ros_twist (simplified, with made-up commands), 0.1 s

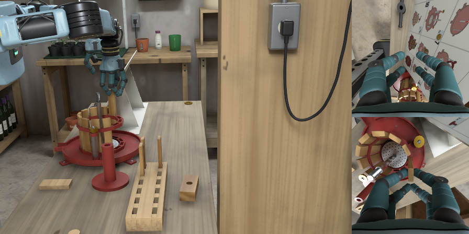R 417 48 210, 2 1 -100, 67 74 2, 4, tips 19 -9 130, 19 11 131, -19 6 130, -19 -4 130. L 361 339 231, 0 0 -100, 100 -1 0, 21, tips 18 19 131, 19 -18 131, -19 -19 131, -19 19 131. Base. Camera 387 -1365 596, 16 93 -33, 98 -18 -3

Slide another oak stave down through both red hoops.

right_twist: {linear: {x: 0.002, y: 0.000, z: -0.114}, angular: {x: 0.00, y: 0.00, z: 0.00}}
right_gripper: {position: 0.000}
right_thumb: {thumb_x: 0.000, thumb_y: 0.000, thumb_z: 0.000}
right_index: {index_x: 0.000, index_y: 0.000, index_z: 0.000}
right_middle: {middle_x: 0.000, middle_y: 0.000, middle_z: 0.000}
right_ring: {ring_x: 0.000, ring_y: 0.000, ring_z: 0.000}
left_twist: {linear: {x: 0.000, y: 0.000, z: 0.000}, angular: {x: 0.00, y: 0.00, z: 0.00}}
left_gripper: {position: 0.022}
left_thumb: {thumb_x: 0.000, thumb_y: 0.000, thumb_z: 0.000}
left_index: {index_x: 0.000, index_y: 0.000, index_z: 0.000}
left_middle: {middle_x: 0.000, middle_y: 0.000, middle_z: 0.000}
left_ring: {ring_x: 0.000, ring_y: 0.000, ring_z: 0.000}
cmd_vel: {linear: {x: 0.000, y: 0.000}, angular: {z: 0.00}}
